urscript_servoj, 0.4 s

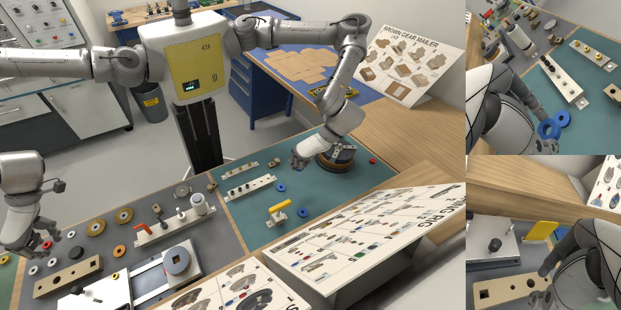R joints 51 112 -71 106 -112 49 -109, 474 -614 168, 0 1 -100, 71 -70 0, 10, tips 16 33 135, 17 71 136, 7 47 81, -11 43 71. L joints 76 64 -82 108 119 -50 -54, 574 169 113, 0 0 -100, 16 99 0, 14, tips 15 -29 134, 16 -71 135, 7 -48 68, -11 -47 60. Torso joints 768. Camera 897 -240 732, -60 27 -75, 47 88 -6
servoj([0.8975, 1.9608, -1.2354, 1.8572, -1.9531, 0.8495, -1.8961]) # right
rq_move(230) # right
set_thumb([0.016, 0.033, 0.135]) # right
set_index([0.017, 0.071, 0.136]) # right
set_middle([0.007, 0.047, 0.081]) # right
set_ring([-0.011, 0.043, 0.071]) # right
servoj([1.3314, 1.1214, -1.4233, 1.8936, 2.0718, -0.8742, -0.9344]) # left
rq_move(219) # left
set_thumb([0.015, -0.029, 0.134]) # left
set_index([0.016, -0.071, 0.135]) # left
set_middle([0.007, -0.048, 0.068]) # left
set_ring([-0.011, -0.047, 0.060]) # left
set_torso([0.768])

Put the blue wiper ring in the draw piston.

servoj([0.8970, 1.9596, -1.2357, 1.8563, -1.9553, 0.8488, -1.8943]) # right
rq_move(229) # right
set_index([0.017, 0.072, 0.136]) # right
servoj([1.2676, 1.2921, -1.3752, 1.8523, 2.1898, -0.9679, -1.1145]) # left
rq_move(254) # left
set_thumb([0.015, -0.041, 0.131]) # left
set_index([0.018, -0.060, 0.132]) # left
set_middle([0.007, -0.049, 0.068]) # left
set_torso([0.769])
